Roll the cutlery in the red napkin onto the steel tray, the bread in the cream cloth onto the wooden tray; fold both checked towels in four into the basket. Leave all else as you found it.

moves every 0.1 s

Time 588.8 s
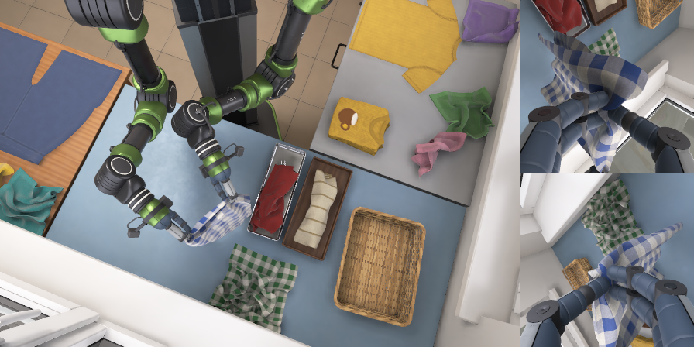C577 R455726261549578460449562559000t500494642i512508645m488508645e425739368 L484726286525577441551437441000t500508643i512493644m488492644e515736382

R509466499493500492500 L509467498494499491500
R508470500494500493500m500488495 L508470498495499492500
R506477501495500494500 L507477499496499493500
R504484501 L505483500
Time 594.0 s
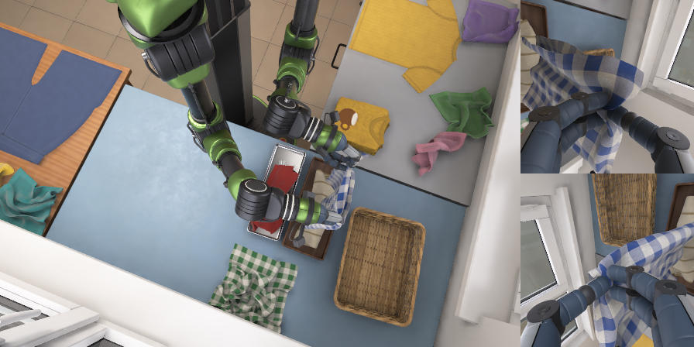C577 R551716270571570493433571521000t500494642i512508645m488508645e467739341 L563715306562570466568429479000t500507642i512493644m488492644e533735400

hold
hold
hold
hold
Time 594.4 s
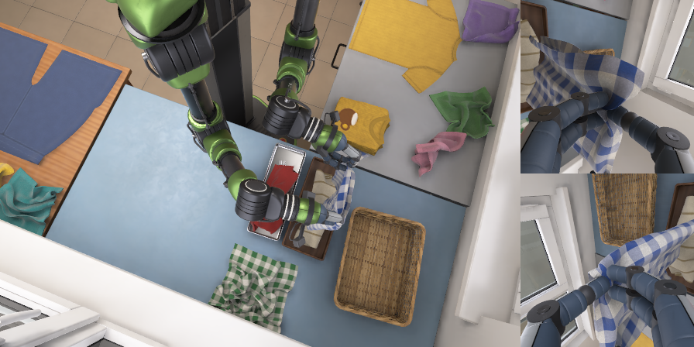C577 R551716270571570493433571521000t500494642i512508645m488508645e467739341 L563715306562570466568430479000t500507642i512493644m488492644e533735400

hold
hold
hold
hold
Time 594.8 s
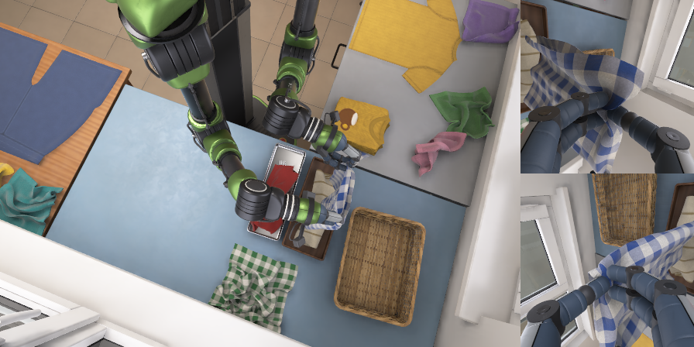C577 R551716270571570493433571521000t500494642i512508645m488508645e467739341 L563715306562570466568430479000t500507642i512493644m488492644e533735400

hold
hold
hold
hold
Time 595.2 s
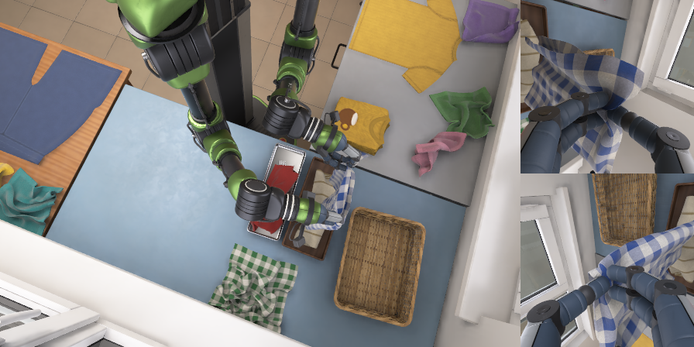C577 R551716270571570493433571521000t500494642i512508645m488508645e467739341 L563715306562570466568430479000t500507642i512493644m488492644e533735400

hold
hold
hold
hold
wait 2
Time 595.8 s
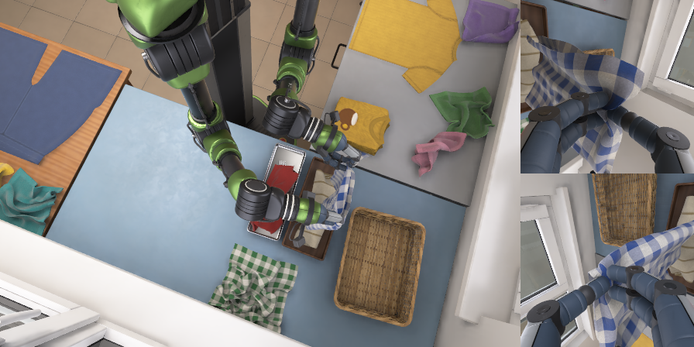C577 R551716270571570493433571521000t500494642i512508645m488508645e467739341 L563715306562570466568430479000t500507642i512493644m488492644e533735400

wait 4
R501499501 L501499501
L501499500
R503499498 L503499498
R506499496 L505499496
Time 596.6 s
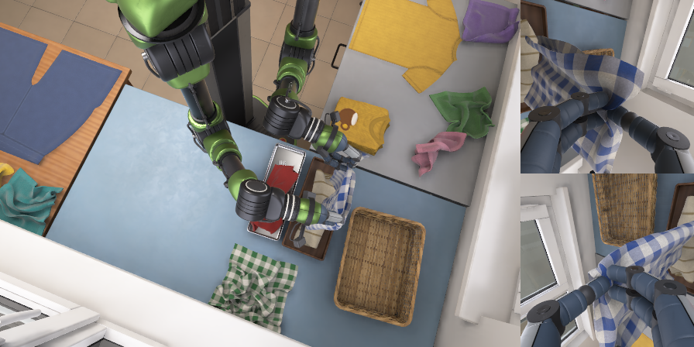C577 R551716270571570493433571521000t500494642i512508645m488508645e467739341 L563715306562570466568430479000t500507642i512493644m488492644e533735400

R510498492 L509499492
R514498488 L513499488
R517497484500500499500 L517498484499500499500
R520497481 L520498481
